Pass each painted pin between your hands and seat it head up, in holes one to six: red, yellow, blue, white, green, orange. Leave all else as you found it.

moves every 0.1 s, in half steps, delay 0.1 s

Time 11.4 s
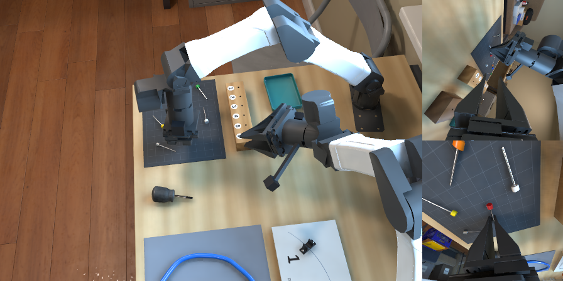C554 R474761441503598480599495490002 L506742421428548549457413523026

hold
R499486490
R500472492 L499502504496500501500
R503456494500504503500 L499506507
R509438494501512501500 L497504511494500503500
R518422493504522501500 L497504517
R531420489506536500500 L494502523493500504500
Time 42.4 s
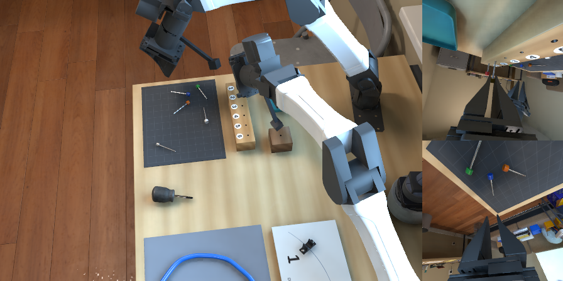C554 R462748484459591502475491404018 L506747466467563570412505453009

L500538503
L500540503
L500538500499500499500
R499492501 L501534499499500499516
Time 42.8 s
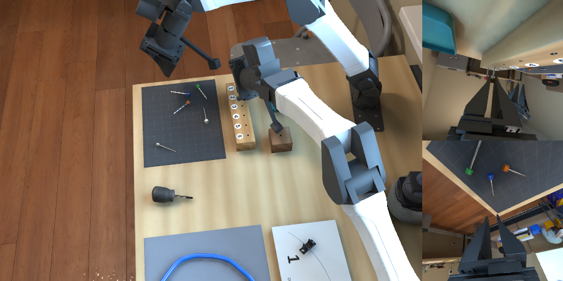C554 R462748484459591502475491404018 L506750466467564570412505454009

L501530499
hold
hold
R497490503 L500514500
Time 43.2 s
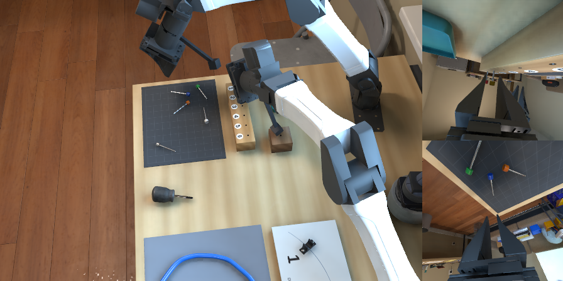C554 R462748484459591502475491404018 L507752466467564569412505454025

R494484503500498508500 L496482501503500500500
R491478503501498516500 L494448500504500501500
R490476501507496524500 L496428496
R492476497511498531500 L497412491504500504500
